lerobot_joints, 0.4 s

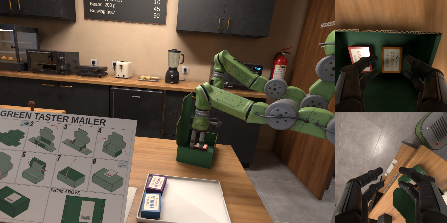R joints 13 10 85 24 68 -151 -85, 576 -288 979, 10 7 -99, -73 68 -2, 34, tips 18 -25 146, 18 25 146, -18 25 147, -18 -25 146. L joints -21 17 62 20 43 -124 -25, 579 10 837, 0 0 -100, -3 100 0, 61, tips 19 39 146, 18 -38 146, -18 -38 146, -18 38 146. Torso joints 644. Base. Camera 450 873 1243, 30 -91 -28, -94 -34 8
{"right_j1.pos": 13.1, "right_j2.pos": 10.1, "right_j3.pos": 84.8, "right_j4.pos": 23.9, "right_j5.pos": 68.3, "right_j6.pos": -150.5, "right_j7.pos": -85.0, "right_grip.pos": 27, "right_thumb_x.pos": 18.2, "right_thumb_y.pos": -25.1, "right_thumb_z.pos": 146.2, "right_index_x.pos": 18.4, "right_index_y.pos": 24.8, "right_index_z.pos": 146.3, "right_middle_x.pos": -18.4, "right_middle_y.pos": 24.7, "right_middle_z.pos": 146.6, "right_ring_x.pos": -18.4, "right_ring_y.pos": -24.7, "right_ring_z.pos": 146.5, "left_j1.pos": -20.7, "left_j2.pos": 17.3, "left_j3.pos": 62.0, "left_j4.pos": 20.4, "left_j5.pos": 42.9, "left_j6.pos": -123.5, "left_j7.pos": -24.5, "left_grip.pos": 48, "left_thumb_x.pos": 18.9, "left_thumb_y.pos": 39.2, "left_thumb_z.pos": 146.1, "left_index_x.pos": 18.4, "left_index_y.pos": -37.9, "left_index_z.pos": 146.1, "left_middle_x.pos": -18.4, "left_middle_y.pos": -38.2, "left_middle_z.pos": 146.2, "left_ring_x.pos": -18.4, "left_ring_y.pos": 37.7, "left_ring_z.pos": 146.2, "t1.pos": 644.2, "forward.pos": 0.0, "left.pos": 0.0, "turn_left.pos": 0.0}

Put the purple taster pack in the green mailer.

{"right_j1.pos": 13.0, "right_j2.pos": 9.6, "right_j3.pos": 83.7, "right_j4.pos": 25.5, "right_j5.pos": 67.9, "right_j6.pos": -150.2, "right_j7.pos": -85.3, "right_grip.pos": 27, "right_thumb_x.pos": 18.2, "right_thumb_y.pos": -25.2, "right_thumb_z.pos": 146.2, "right_index_x.pos": 18.4, "right_index_y.pos": 24.9, "right_index_z.pos": 146.2, "right_middle_x.pos": -18.4, "right_middle_y.pos": 24.8, "right_middle_z.pos": 146.5, "right_ring_x.pos": -18.4, "right_ring_y.pos": -24.5, "right_ring_z.pos": 146.4, "left_j1.pos": -15.4, "left_j2.pos": 13.3, "left_j3.pos": 69.4, "left_j4.pos": 24.8, "left_j5.pos": 51.6, "left_j6.pos": -136.7, "left_j7.pos": -32.7, "left_grip.pos": 54, "left_thumb_x.pos": 18.9, "left_thumb_y.pos": 42.2, "left_thumb_z.pos": 146.1, "left_index_x.pos": 18.4, "left_index_y.pos": -41.9, "left_index_z.pos": 146.1, "left_middle_x.pos": -18.4, "left_middle_y.pos": -42.2, "left_middle_z.pos": 146.2, "left_ring_x.pos": -18.4, "left_ring_y.pos": 41.7, "left_ring_z.pos": 146.2, "t1.pos": 650.0, "forward.pos": 0.0, "left.pos": 0.0, "turn_left.pos": 0.0}
